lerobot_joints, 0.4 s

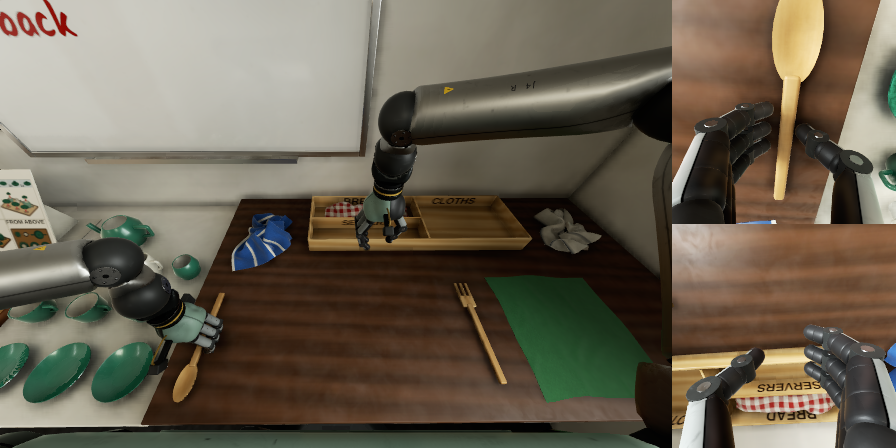R joints 120 23 -116 105 -70 24 79, 509 -106 175, -1 0 -100, -1 100 0, 42, tips 0 -30 145, 23 29 147, 0 29 147, -23 29 147. L joints 110 75 -130 139 -72 -12 59, 315 332 18, 0 0 -100, 2 100 0, 25, tips 0 22 144, 23 -20 147, 0 -21 146, -23 -21 147. Torso joints 685. Base. Head 0 46. Camera 135 2 613, 69 0 -72, 0 -100 0
{"right_j1.pos": 120.3, "right_j2.pos": 23.4, "right_j3.pos": -115.8, "right_j4.pos": 104.9, "right_j5.pos": -70.5, "right_j6.pos": 23.5, "right_j7.pos": 78.7, "right_grip.pos": 33, "right_thumb_x.pos": 0.0, "right_thumb_y.pos": -30.2, "right_thumb_z.pos": 144.7, "right_index_x.pos": 23.0, "right_index_y.pos": 29.0, "right_index_z.pos": 146.5, "right_middle_x.pos": 0.0, "right_middle_y.pos": 29.4, "right_middle_z.pos": 146.7, "right_ring_x.pos": -23.0, "right_ring_y.pos": 29.2, "right_ring_z.pos": 146.7, "left_j1.pos": 109.9, "left_j2.pos": 75.1, "left_j3.pos": -130.1, "left_j4.pos": 138.9, "left_j5.pos": -72.0, "left_j6.pos": -12.1, "left_j7.pos": 58.9, "left_grip.pos": 20, "left_thumb_x.pos": 0.0, "left_thumb_y.pos": 21.6, "left_thumb_z.pos": 144.5, "left_index_x.pos": 23.0, "left_index_y.pos": -19.7, "left_index_z.pos": 146.5, "left_middle_x.pos": 0.0, "left_middle_y.pos": -21.4, "left_middle_z.pos": 146.3, "left_ring_x.pos": -23.0, "left_ring_y.pos": -21.3, "left_ring_z.pos": 146.6, "t1.pos": 685.1, "forward.pos": 0.0, "left.pos": 0.0, "turn_left.pos": 0.0, "pan.pos": 0.0, "tilt.pos": 45.8}

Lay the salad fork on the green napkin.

{"right_j1.pos": 120.3, "right_j2.pos": 23.4, "right_j3.pos": -115.9, "right_j4.pos": 104.9, "right_j5.pos": -70.5, "right_j6.pos": 23.5, "right_j7.pos": 78.7, "right_grip.pos": 33, "right_thumb_x.pos": 0.0, "right_thumb_y.pos": -30.3, "right_thumb_z.pos": 144.6, "right_index_x.pos": 23.0, "right_index_y.pos": 29.1, "right_index_z.pos": 146.4, "right_middle_x.pos": 0.0, "right_middle_y.pos": 29.3, "right_middle_z.pos": 146.7, "right_ring_x.pos": -23.0, "right_ring_y.pos": 29.1, "right_ring_z.pos": 146.8, "left_j1.pos": 109.9, "left_j2.pos": 75.1, "left_j3.pos": -130.1, "left_j4.pos": 138.9, "left_j5.pos": -72.0, "left_j6.pos": -12.1, "left_j7.pos": 58.9, "left_grip.pos": 13, "left_thumb_x.pos": 0.0, "left_thumb_y.pos": 16.7, "left_thumb_z.pos": 144.3, "left_index_x.pos": 23.0, "left_index_y.pos": -14.6, "left_index_z.pos": 146.4, "left_middle_x.pos": 0.0, "left_middle_y.pos": -16.0, "left_middle_z.pos": 146.2, "left_ring_x.pos": -23.0, "left_ring_y.pos": -15.7, "left_ring_z.pos": 146.4, "t1.pos": 685.2, "forward.pos": 0.0, "left.pos": 0.0, "turn_left.pos": 0.0, "pan.pos": 0.0, "tilt.pos": 45.8}
